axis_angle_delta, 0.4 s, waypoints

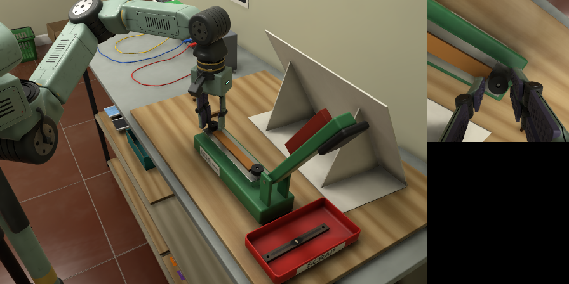R 580 -250 109, 1 0 -100, -13 99 0, 34. Camera -28 -731 638, 62 49 -61, 60 -80 -3

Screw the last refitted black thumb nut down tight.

position: 0.0 0.0 -0.1; rotation: 0.00 0.00 1.00 50.7
